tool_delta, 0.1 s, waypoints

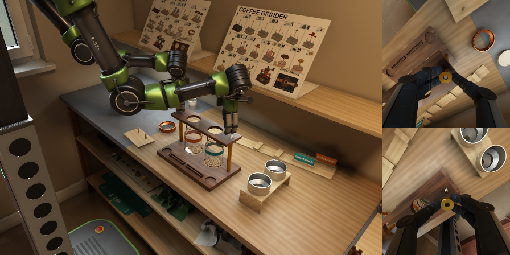R 140 576 942, 2 100 1, 18 1 -98, 16, tips 0 -17 145, 12 17 147, -12 17 146. L -44 599 1157, 3 100 0, -1 0 100, 17, tips 0 18 145, 12 -16 146, -12 -16 146. Base. Camera 1623, 0 52 85, 100 0 0

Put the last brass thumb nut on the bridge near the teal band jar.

R510500504500500500486t500510496i500491497m500492497 L500500500500500500486t500491497i500507497m500508497 B500499500
